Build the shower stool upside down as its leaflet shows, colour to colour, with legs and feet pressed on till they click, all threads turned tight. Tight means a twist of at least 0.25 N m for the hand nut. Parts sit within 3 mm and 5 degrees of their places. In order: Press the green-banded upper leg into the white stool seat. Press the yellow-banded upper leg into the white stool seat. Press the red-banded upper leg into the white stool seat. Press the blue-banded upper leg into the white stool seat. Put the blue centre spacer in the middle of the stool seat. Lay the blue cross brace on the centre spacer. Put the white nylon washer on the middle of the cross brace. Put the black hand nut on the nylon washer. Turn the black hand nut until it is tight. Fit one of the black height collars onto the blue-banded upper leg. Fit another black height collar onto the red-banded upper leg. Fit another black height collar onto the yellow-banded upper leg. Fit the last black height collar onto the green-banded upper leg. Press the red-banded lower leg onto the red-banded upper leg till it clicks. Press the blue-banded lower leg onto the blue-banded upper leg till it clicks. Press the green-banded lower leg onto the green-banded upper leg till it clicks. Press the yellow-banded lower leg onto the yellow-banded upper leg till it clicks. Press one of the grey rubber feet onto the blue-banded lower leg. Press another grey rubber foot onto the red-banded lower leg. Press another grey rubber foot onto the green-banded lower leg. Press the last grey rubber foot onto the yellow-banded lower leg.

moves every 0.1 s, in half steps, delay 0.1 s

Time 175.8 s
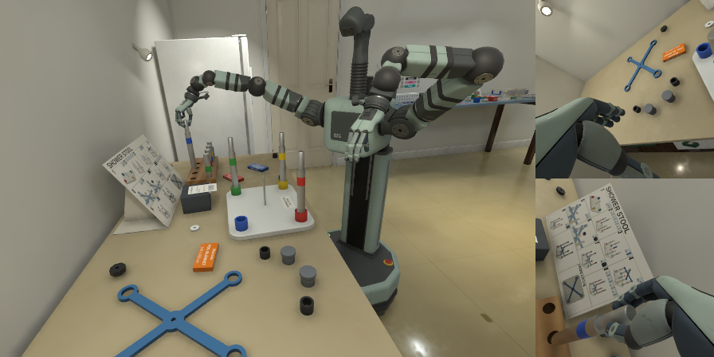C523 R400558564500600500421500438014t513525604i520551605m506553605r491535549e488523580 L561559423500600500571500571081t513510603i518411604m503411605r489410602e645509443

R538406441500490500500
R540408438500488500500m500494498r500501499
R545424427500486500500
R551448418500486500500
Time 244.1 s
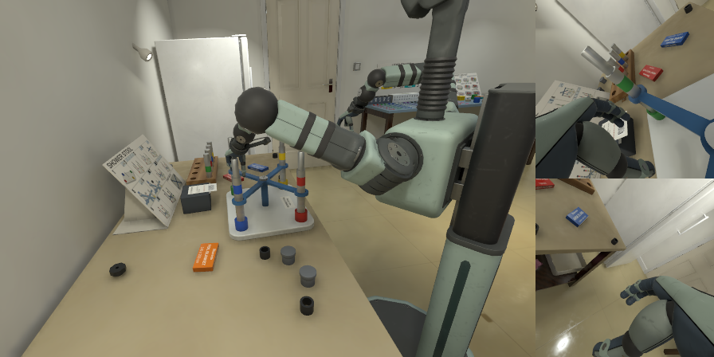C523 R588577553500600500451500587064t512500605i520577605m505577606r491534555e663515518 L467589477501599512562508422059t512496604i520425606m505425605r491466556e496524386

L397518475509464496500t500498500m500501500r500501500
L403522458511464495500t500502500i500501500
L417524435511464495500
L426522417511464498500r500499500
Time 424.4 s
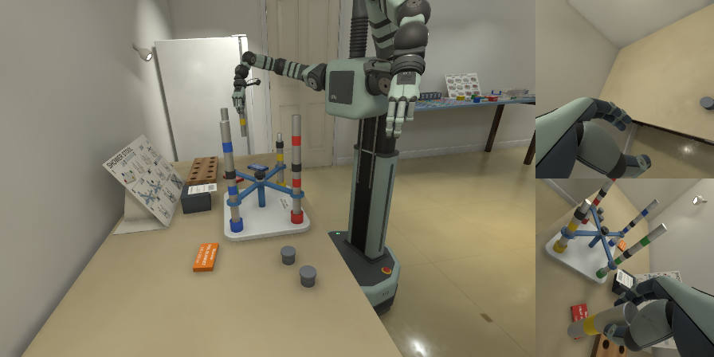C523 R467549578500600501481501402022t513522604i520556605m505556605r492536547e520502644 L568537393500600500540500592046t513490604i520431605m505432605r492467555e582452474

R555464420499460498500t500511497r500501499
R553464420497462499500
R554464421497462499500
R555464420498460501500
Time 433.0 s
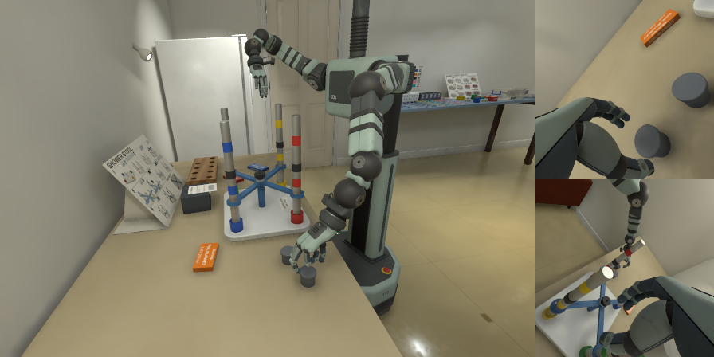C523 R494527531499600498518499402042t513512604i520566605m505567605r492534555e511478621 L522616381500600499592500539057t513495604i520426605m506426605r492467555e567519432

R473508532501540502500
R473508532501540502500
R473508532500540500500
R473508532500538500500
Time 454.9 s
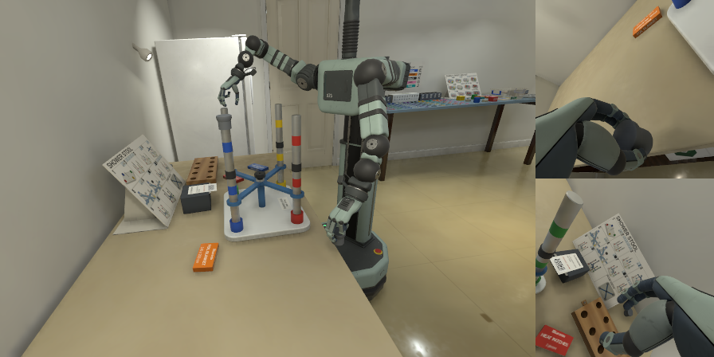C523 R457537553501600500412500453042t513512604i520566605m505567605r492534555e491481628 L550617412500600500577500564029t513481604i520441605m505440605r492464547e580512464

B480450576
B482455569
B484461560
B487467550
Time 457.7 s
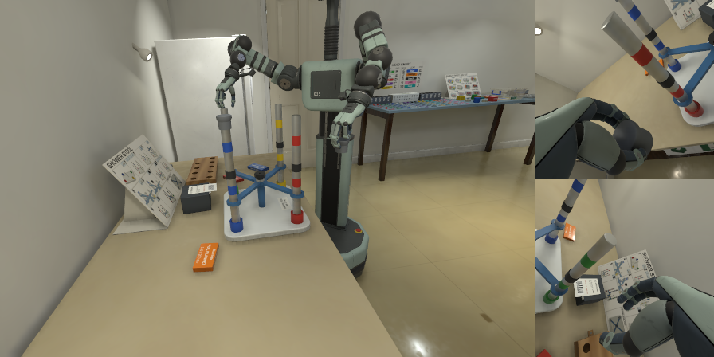C523 R457537537501600500433501426042t513512604i520566605m505567605r492534555e463481619 L553555442500600500577500563029t513481604i520441605m505440605r492464547e591474515

L443406511501516502500
L440408511501516502500
L434412512500518500500
L428422514500518500500
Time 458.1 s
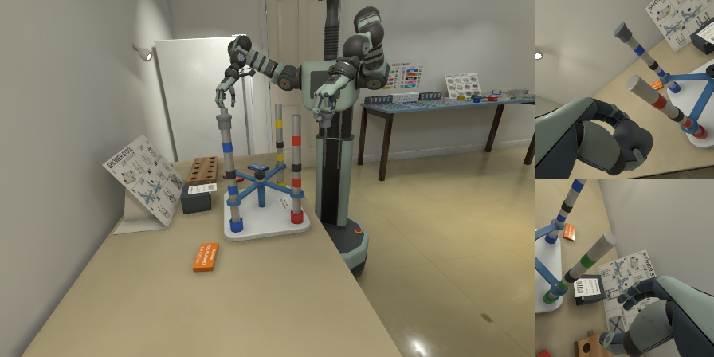C523 R456537537501600500433501426042t513512604i520566605m505567605r492534555e463481619 L540536445500600500584500554029t513481604i520441605m505440605r492464547e591471517

L420434517500522500500
L423454515501520502500
L449490510499514503500
L479522504
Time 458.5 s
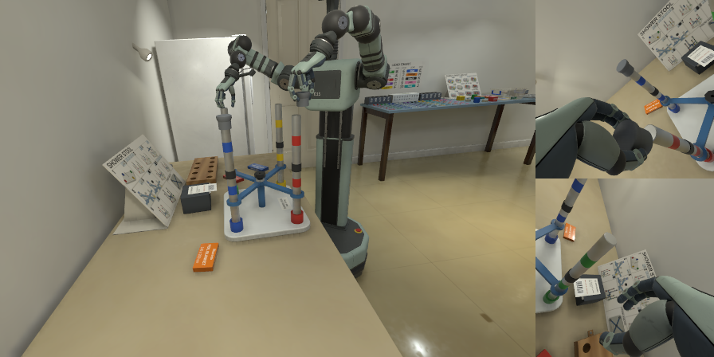C523 R456537537501600500433500426042t513512604i520566605m505567605r492534555e463481619 L524522447501600500591499542029t513481604i520441605m505440605r492464547e590479512

L496522505
L503508505500502500500
hold
hold
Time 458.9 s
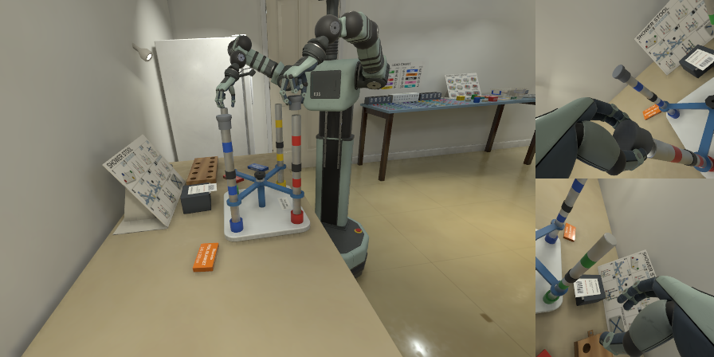C523 R457537537501600500433500426042t513512604i520566605m505567605r492534555e463481619 L520525448500600500592500539029t513481604i520441605m505440605r492464547e588482511

hold
hold
L505500504
hold
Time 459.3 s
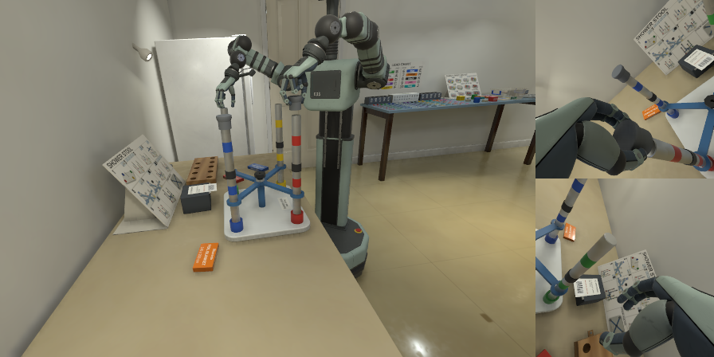C523 R456537537501600500433501426042t513512604i520566605m505567605r492534555e463481619 L520525448500600500592500539029t513481604i520441605m505440605r492464547e588482510

hold
hold
L507500503
L507504503
L506508501499500503500
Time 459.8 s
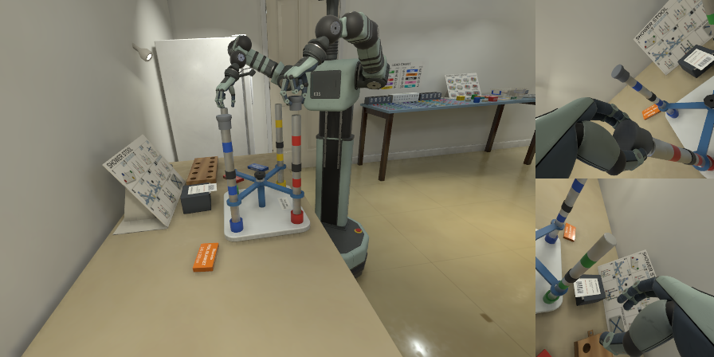C523 R456537537501600500433501426042t513512604i520566605m505567605r492534555e463481619 L521526448500600500592500539029t513481604i520441605m505440605r492464547e588481511

L506510501
L507508500
L507508500498500501500t502489498m499505499r500499500
L507510503
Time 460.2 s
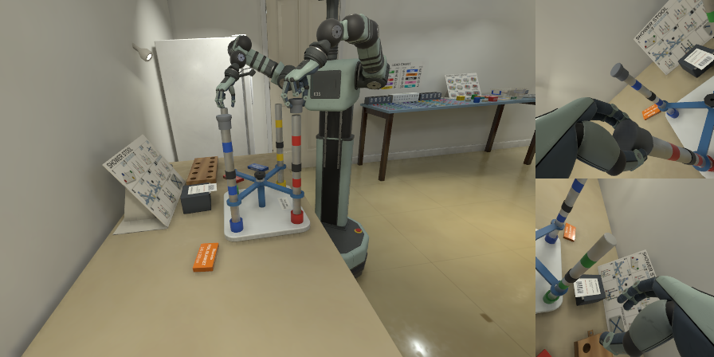C523 R456537537501600500433501426042t513512604i520566605m505567605r492534555e463481619 L521528447499600500592501539029t513482604i520441605m505440605r492464547e588481511

L505510504
L504510502
L504510502
L504510502
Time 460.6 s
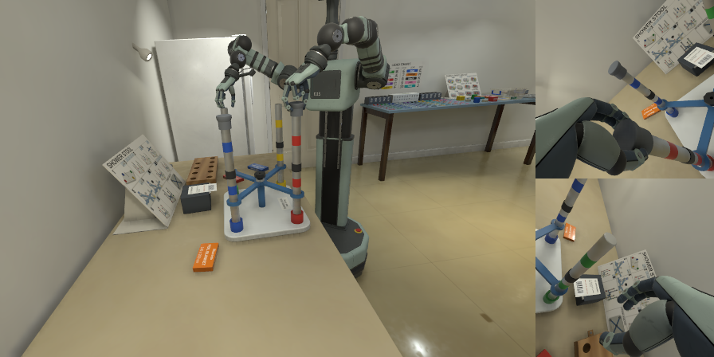C523 R456537537501600500433501426042t513512604i520566605m505567605r492534555e463481619 L521530447499600499592501539030t514482604i520440605m504439605r492463546e588481511

hold
Lt500489498
hold
hold
hold
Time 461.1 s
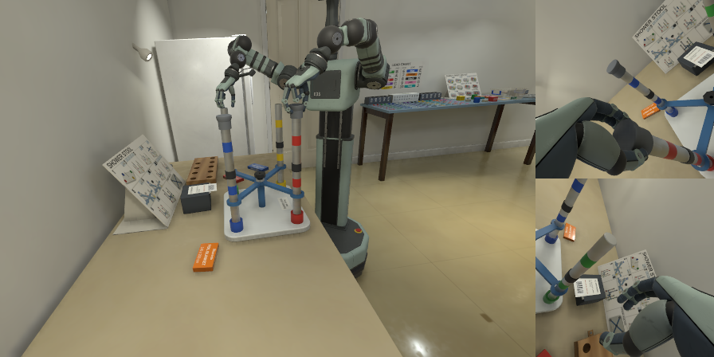C523 R456537537501600500433501426042t513512604i520566605m505567605r492534555e463481619 L521531447499600499592501539030t513482604i520440605m504439605r492463546e588481512

L504510502501500502500t500485497i499507499m501507499r500500501
L504522502t501474492i499513497m500513496r500501501
L504528502t502467487i498517495m500517494
L502526503t503467487i498518495m500518493
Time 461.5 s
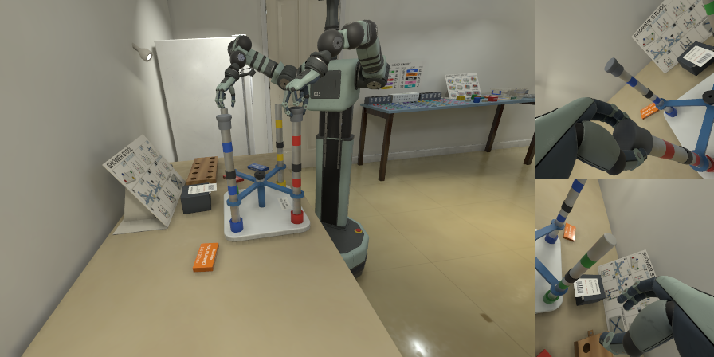C523 R457537537501600500433501426042t513512604i520566605m505567605r492534555e463481619 L521534447498600500592502539029t513481604i520440605m505439606r492464547e587481511

L504526502i498518495m500519493
L504534502t503467486r500499499
hold
hold
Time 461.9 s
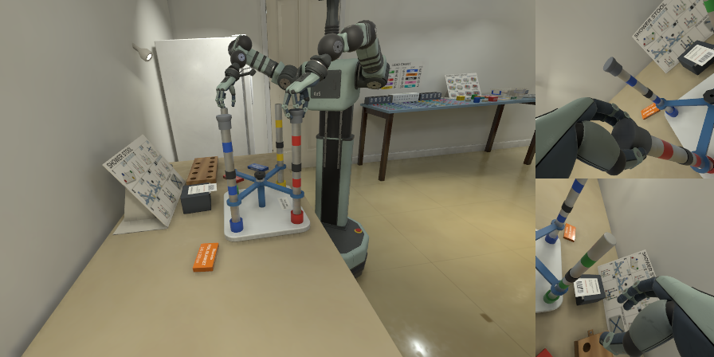C523 R457537538501600500433500426042t513512604i520566605m505567605r492534555e463481619 L521535448497600498592504539028t513480604i521441605m505439605r492464547e587482511

L504518499
L506506501
L504500502503500498500
L504494502
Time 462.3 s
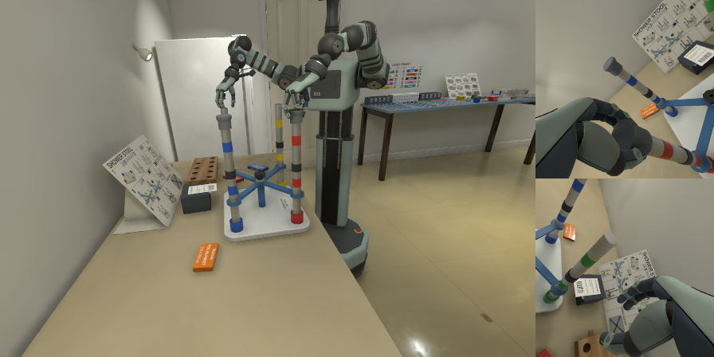C523 R456537537501600500433501426042t513512604i520566605m505567605r492534555e463481619 L521535447498600499592502539028t513481604i522441605m505439605r492463547e587482511

hold
hold
hold
hold
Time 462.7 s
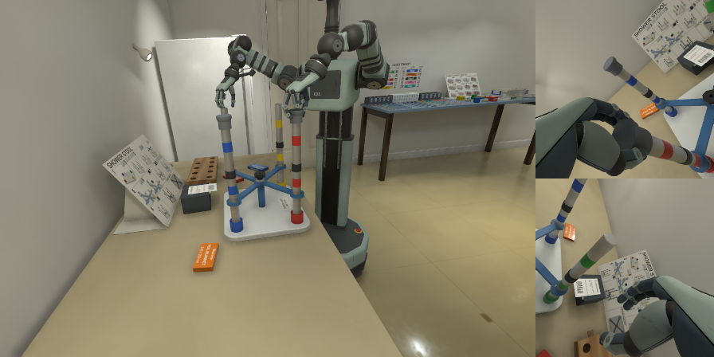C523 R456537537501600500433501426042t513512604i520566605m505567605r492534555e463481619 L521535447498600500592502539028t513481604i522441605m505439606r492463547e587481511

Lt502474491i497514496m499515495
Lt501491498i499505499m500505499
Lt500501500i500499500m501500500
Lm500499500
L505496504i500499500m500499500
L505496504500498500500t500499500i500499500m500499500
Lt500502500i500497500m500497500
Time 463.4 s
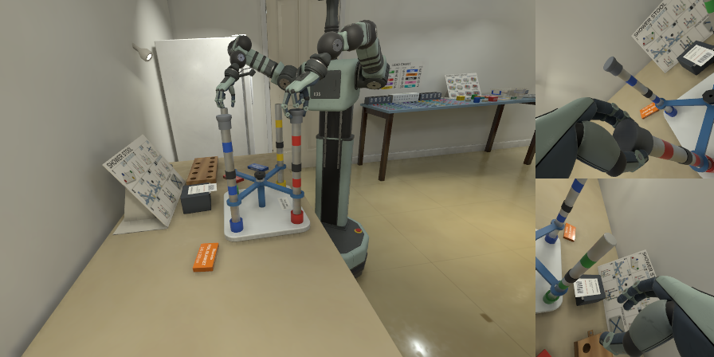C523 R456537537501600500433501426042t513512604i520566605m505567605r492534555e463481619 L521535447498600500592502539033t513484604i522439606m505438606r492463547e587481512

Lt500506500i500494500m500494500r500501502
Lt500510499i499490499m500491499r500502505
Lt500510500i499490500m500490499r500502506
Li499493500r500502505
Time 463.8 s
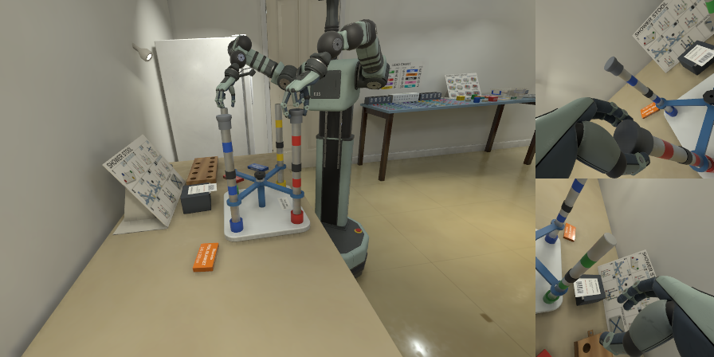C523 R457537537501600500433501426042t513512604i520566605m505567605r492534555e463481619 L521534447498600500592502540044t513489604i522433605m505432606r492465549e587481512

Li499497500m500497500r500501504
L504490502
L504480502500502500500m500501500r500500502
L504470502
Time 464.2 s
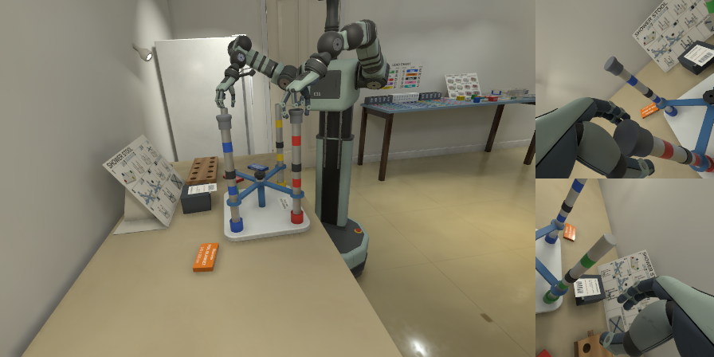C523 R456537537501600500433501426042t513512604i520566605m505567605r492534555e463481619 L521534447498600500592502540057t513495604i520426605m505425605r492466554e587481512

L505468504
L515456505500496500500
L529450505500492500500
L563460509500482500500
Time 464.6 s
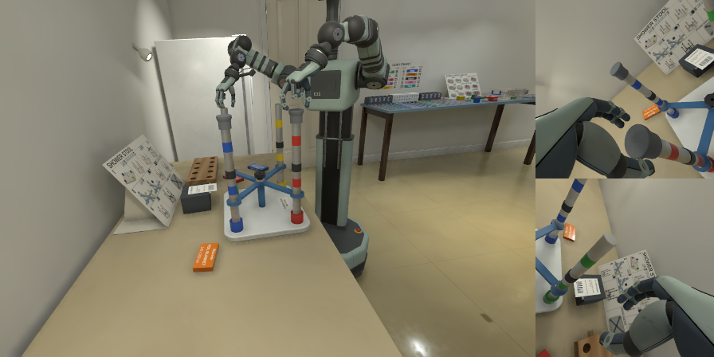C523 R456537537501600500433501426042t513512604i520566605m505567605r492534555e463481619 L522527448498600500592502540057t513496604i520426605m505426605r492466555e589479512

L593478513500472500500e512428559
L611492516500464500500
L618502516500462500500
L617510514502464499500
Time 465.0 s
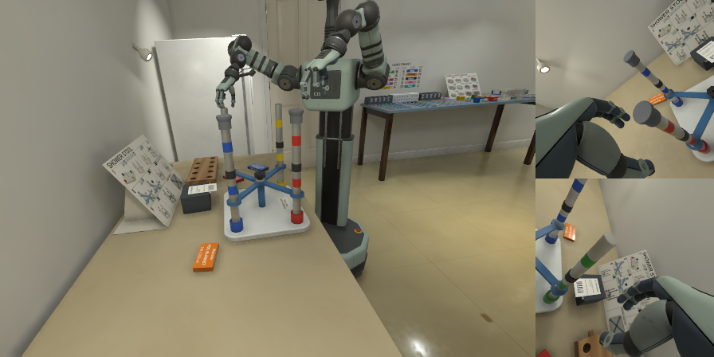C523 R457537537501600500433501426042t513512604i520566605m505567605r492534555e463481619 L538522449498600499583502556057t513496604i520426605m505426605r492466555e592465523

L616514512501464497500
L615516511501464497500
L614516513502464499500
L614514513502464499500
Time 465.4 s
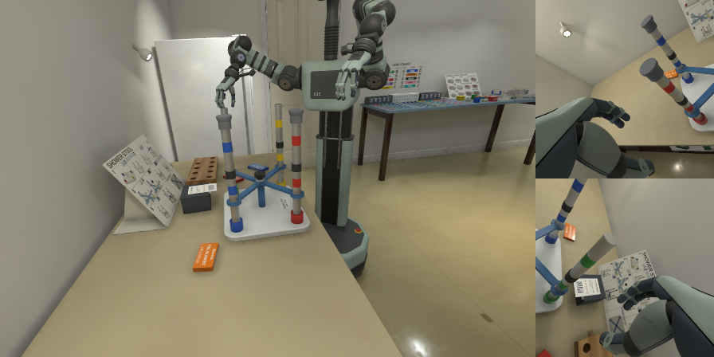C523 R457537537501600500433501426042t513512604i520566605m505567605r492534555e463481619 L562524452499600499566501575057t513496604i520426605m505426605r492466555e594456534

L615514515501464497500
L614516513501464497500
L617516514499464498500
L616516512500464500500
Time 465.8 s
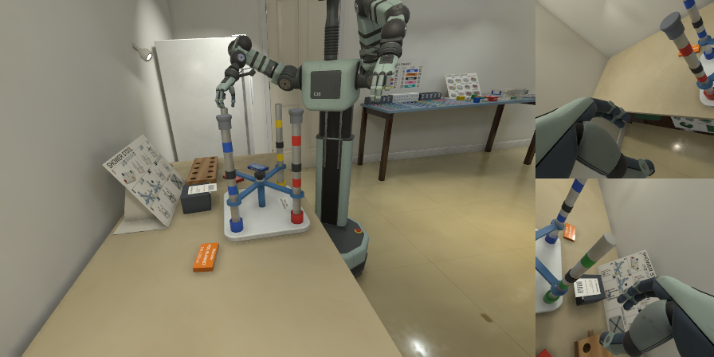C523 R457537537501600500433501426042t513512604i520566605m505567605r492534555e463481619 L585528455500600500544500590057t513496604i520426605m505426605r492466555e598453540

L614514513502464499500e513494501
L614514513502464499500
L613516514501464497500
L611516513499464498500
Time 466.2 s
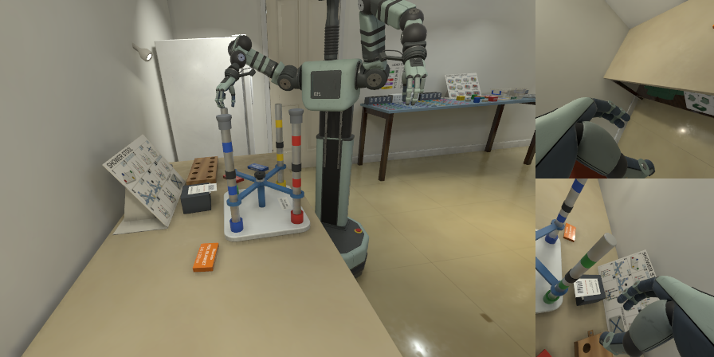C523 R457537537501600500433501426042t513512604i520566605m505567605r492534555e463481619 L609531457500600500519500598057t513496604i520426605m505426605r492466555e601451541

L614516513500464500500
L611514513500464500500
L606514512502466499500
L584512512502474499500
